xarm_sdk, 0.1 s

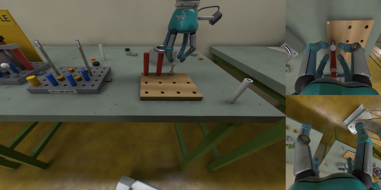R 313 -440 1195, 0 -1 -100, 0 100 -1, 126, tips 0 -73 123, 72 0 123, 0 72 123, -72 0 123. L 514 22 910, 0 0 -100, -47 -88 1, 35, tips 0 24 123, 24 0 123, 0 -24 123, -24 0 123. Base. Camera 157 26 1030, 71 23 -66, 31 -95 0
right.set_servo_cartesian([312.8, -439.7, 1195.3, -179.3, -0.2, 179.9])
right.set_gripper_position(850)
right.move_thumb(0.0, -72.6, 123.2)
right.move_index(72.4, 0.0, 123.3)
right.move_middle(0.0, 72.4, 123.3)
right.move_ring(-72.4, 0.0, 123.3)
left.set_servo_cartesian([514.3, 21.6, 909.6, 179.6, 0.1, -28.1])
left.set_gripper_position(235)
left.move_thumb(0.0, 24.1, 122.6)
left.move_index(23.8, 0.0, 122.9)
left.move_middle(0.0, -24.1, 123.4)
left.move_ring(-24.1, 0.0, 123.1)
base.move(0.0, 0.0, 0.0)

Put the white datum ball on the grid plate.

right.set_servo_cartesian([312.8, -440.0, 1195.3, -179.4, -0.2, 179.9])
left.set_servo_cartesian([514.2, 21.1, 888.4, 179.6, -0.3, -28.3])
left.set_gripper_position(237)
left.move_thumb(0.0, 23.6, 122.6)
left.move_index(23.9, 0.0, 122.9)
left.move_middle(0.0, -24.0, 123.4)
left.move_ring(-24.0, 0.0, 123.2)
base.move(-0.2, 0.0, 0.0)
